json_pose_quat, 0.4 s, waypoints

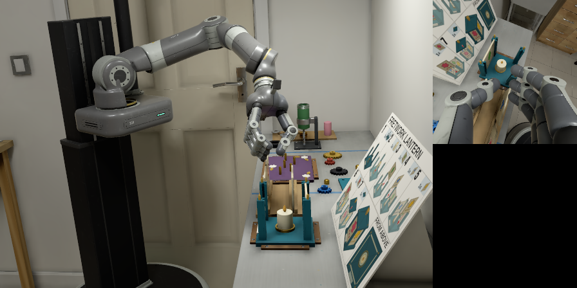R 689 8 186, 47 -52 -71, -63 -76 14, 16, tips 0 -21 176, 30 19 178, 0 18 178, -30 18 178. Base. Camera 1419 -973 568, -66 70 -28, 74 67 -7
{"arm": {"position": [0.689, 0.008, 0.186], "rotation": [0.186, 0.879, -0.288, 0.330], "gripper": 0.016, "thumb": [0.000, -0.021, 0.176], "index": [0.030, 0.019, 0.178], "middle": [0.000, 0.018, 0.178], "ring": [-0.030, 0.018, 0.178]}, "base": [0.000, 0.000, 0.000]}

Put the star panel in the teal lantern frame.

{"arm": {"position": [0.672, 0.015, 0.182], "rotation": [0.200, 0.813, -0.419, 0.350]}}
